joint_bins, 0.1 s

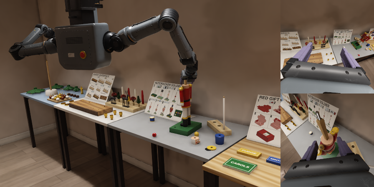R joints 12 112 -66 108 14 25 -103, 391 -523 1143, 64 43 -64, 55 -83 0, 64. L joints 112 115 -79 121 -61 34 -101, 385 452 1428, 69 -55 -48, -62 -78 0, 94. Torso joints 610. Base. Camera -1369 -1187 1532, 84 49 -23, 49 -87 -7

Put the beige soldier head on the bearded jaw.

133 133 116 133 139 121 135 173 128 128 128 128 128 128 128 255 128 128 128 128
